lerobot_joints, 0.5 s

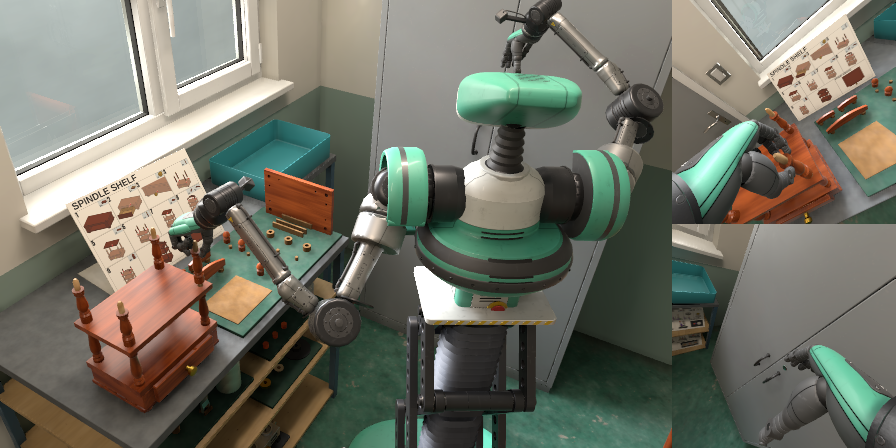R joints 113 37 -74 79 -103 94 -140, 556 -169 571, 0 0 -100, 100 0 0, 96, tips 15 -12 123, 21 106 124, 4 106 125, -13 107 122, -28 104 102. L joints -44 19 99 123 58 -91 6, 39 649 315, 5 1 -100, -52 -85 -3, 17, tips 16 -35 123, 23 -67 125, 4 -65 123, -10 -40 66, -21 -39 60. Torso joints 366. Base. Camera -998 390 1112, 82 -4 -57, -3 -100 3
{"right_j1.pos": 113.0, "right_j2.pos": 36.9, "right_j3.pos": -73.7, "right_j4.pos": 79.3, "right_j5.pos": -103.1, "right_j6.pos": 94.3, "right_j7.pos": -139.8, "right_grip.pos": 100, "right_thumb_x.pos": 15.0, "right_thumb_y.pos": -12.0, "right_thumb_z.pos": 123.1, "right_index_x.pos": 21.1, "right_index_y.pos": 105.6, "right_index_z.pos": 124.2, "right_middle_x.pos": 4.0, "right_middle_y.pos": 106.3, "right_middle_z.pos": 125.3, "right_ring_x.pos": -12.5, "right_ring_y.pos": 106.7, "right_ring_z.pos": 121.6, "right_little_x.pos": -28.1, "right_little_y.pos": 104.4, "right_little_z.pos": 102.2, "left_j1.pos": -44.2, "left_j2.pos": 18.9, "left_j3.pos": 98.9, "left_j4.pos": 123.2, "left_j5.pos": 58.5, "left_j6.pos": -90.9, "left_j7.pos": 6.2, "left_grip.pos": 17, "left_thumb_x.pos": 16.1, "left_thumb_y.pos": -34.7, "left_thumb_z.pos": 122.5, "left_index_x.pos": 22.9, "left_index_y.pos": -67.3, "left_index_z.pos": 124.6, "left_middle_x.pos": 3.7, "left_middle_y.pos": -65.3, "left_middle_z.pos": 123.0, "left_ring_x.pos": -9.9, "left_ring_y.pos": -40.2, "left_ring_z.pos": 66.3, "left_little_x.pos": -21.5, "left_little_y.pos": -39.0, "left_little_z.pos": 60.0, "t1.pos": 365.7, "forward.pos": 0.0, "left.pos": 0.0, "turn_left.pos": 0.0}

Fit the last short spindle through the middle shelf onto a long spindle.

{"right_j1.pos": 113.0, "right_j2.pos": 36.9, "right_j3.pos": -73.7, "right_j4.pos": 79.2, "right_j5.pos": -103.1, "right_j6.pos": 94.3, "right_j7.pos": -139.8, "right_grip.pos": 100, "right_thumb_x.pos": 14.9, "right_thumb_y.pos": -12.0, "right_thumb_z.pos": 123.1, "right_index_x.pos": 21.1, "right_index_y.pos": 105.6, "right_index_z.pos": 124.3, "right_middle_x.pos": 3.9, "right_middle_y.pos": 106.3, "right_middle_z.pos": 125.3, "right_ring_x.pos": -12.6, "right_ring_y.pos": 106.7, "right_ring_z.pos": 121.6, "right_little_x.pos": -28.2, "right_little_y.pos": 104.3, "right_little_z.pos": 102.2, "left_j1.pos": -43.5, "left_j2.pos": 17.4, "left_j3.pos": 97.2, "left_j4.pos": 123.2, "left_j5.pos": 57.4, "left_j6.pos": -89.3, "left_j7.pos": 5.4, "left_grip.pos": 2, "left_thumb_x.pos": 16.9, "left_thumb_y.pos": -42.9, "left_thumb_z.pos": 120.0, "left_index_x.pos": 22.3, "left_index_y.pos": -62.4, "left_index_z.pos": 123.5, "left_middle_x.pos": 4.0, "left_middle_y.pos": -62.2, "left_middle_z.pos": 121.7, "left_ring_x.pos": -9.9, "left_ring_y.pos": -40.2, "left_ring_z.pos": 66.4, "left_little_x.pos": -21.3, "left_little_y.pos": -39.0, "left_little_z.pos": 60.1, "t1.pos": 365.7, "forward.pos": 0.1, "left.pos": 0.0, "turn_left.pos": 0.0}
